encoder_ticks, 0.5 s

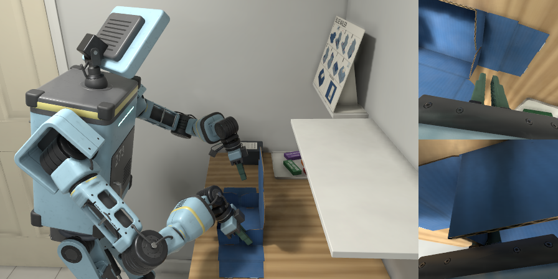R joints 53 23 -70 98 13 -78 67, 510 -84 26, 60 1 -80, -2 100 0, 2. L joints 55 36 -47 108 48 -92 52, 493 190 118, 30 -12 -95, -2 99 -13, 12. Torso joints 501. Base. Camera 501 -1133 865, -9 91 -41, 100 9 -4
2657,2314,1257,3167,2200,1166,2813,2,2669,2460,1512,3271,2589,1002,2642,12,501,0,0,2048

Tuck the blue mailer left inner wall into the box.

2624,2352,1289,3187,2212,1260,2835,0,2516,2673,1688,3237,2873,1218,2438,0,500,0,0,2048
